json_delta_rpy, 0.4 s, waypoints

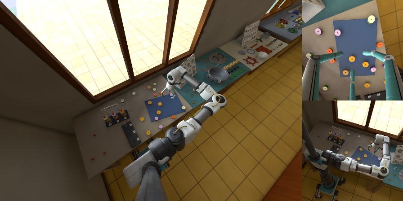R 394 -495 200, -1 0 -100, -65 76 1, 76, tips 0 -43 200, 39 23 200, -39 23 200. Base. Camera 33 -49 1093, 40 -26 -88, -55 -83 0

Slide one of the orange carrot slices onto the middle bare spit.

{"arm": {"position": {"x": 30.7, "y": -7.4, "z": -24.5}, "rotation": {"roll": -0.4, "pitch": -0.5, "yaw": 17.7}, "grip": 0.30, "thumb": {"thumb_x": 0.0, "thumb_y": 9.9, "thumb_z": 0.0}, "index": {"index_x": -11.6, "index_y": -6.7, "index_z": 0.1}, "middle": {"middle_x": 11.6, "middle_y": -6.7, "middle_z": 0.0}}}
